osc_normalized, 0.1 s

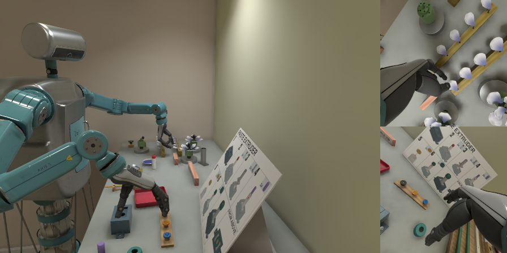R 381 -420 992, 0 0 -100, 100 0 0, 96, tips 15 -12 123, 21 106 124, 4 106 125. L 541 355 940, 75 -6 -66, 66 -3 75, 0, tips 20 -48 121, 21 -77 126, 5 -32 83. Base. Camera 408 -1007 1356, 17 96 -22, 99 -17 1

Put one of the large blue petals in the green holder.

[0.000, 0.000, 0.000, 0.000, 0.000, 0.000, -1.00, 0.000, 0.000, 0.000, 0.000, 0.000, 0.000, 0.000, 0.000, 0.000, 0.030, -0.004, -0.020, 0.000, 0.000, 0.000, 1.00, 0.000, 0.000, 0.000, 0.000, 0.000, 0.000, 0.000, 0.000, 0.000, 0.000, 0.000, 0.000]
